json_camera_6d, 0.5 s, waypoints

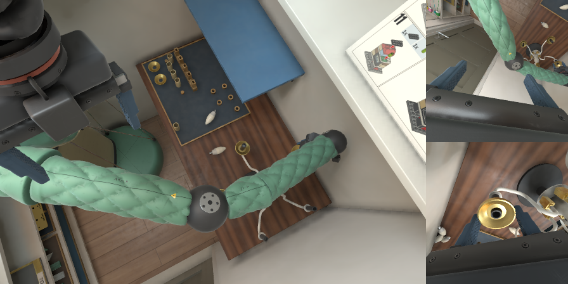R 367 43 1003, -20 20 96, -29 92 -25, 64. L -153 2 287, -5 51 86, 77 -54 36, 110. Base. Camera 1215, 2 -24 -97
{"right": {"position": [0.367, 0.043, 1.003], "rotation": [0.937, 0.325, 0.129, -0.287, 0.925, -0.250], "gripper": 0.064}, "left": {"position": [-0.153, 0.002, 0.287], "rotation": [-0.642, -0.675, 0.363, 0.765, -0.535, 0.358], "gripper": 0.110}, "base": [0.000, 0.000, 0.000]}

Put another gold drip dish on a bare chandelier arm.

{"right": {"position": [0.366, 0.054, 1.049], "rotation": [0.937, 0.326, 0.130, -0.287, 0.925, -0.251], "gripper": 0.059}, "left": {"position": [-0.152, 0.002, 0.287], "rotation": [-0.642, -0.675, 0.364, 0.765, -0.535, 0.359], "gripper": 0.110}, "base": [0.000, 0.000, 0.000]}
